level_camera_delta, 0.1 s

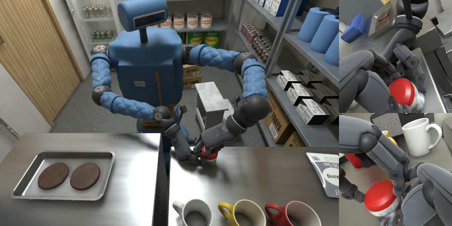R 101 578 353, 82 57 -6, -13 7 -99, 35, tips 17 12 123, 27 82 125, 6 45 63, -14 43 56. L 117 535 352, -1 100 0, 98 1 21, 51, tips 18 -11 124, 26 -79 125, 6 -80 124, -13 -41 62. Camera 600, -3 70 71, 100 5 0

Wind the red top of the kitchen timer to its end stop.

R501500501500499500485t501512499i499487499m500500500r500500500 L499501500500500500486t497493499i500503500m500501500r500500500
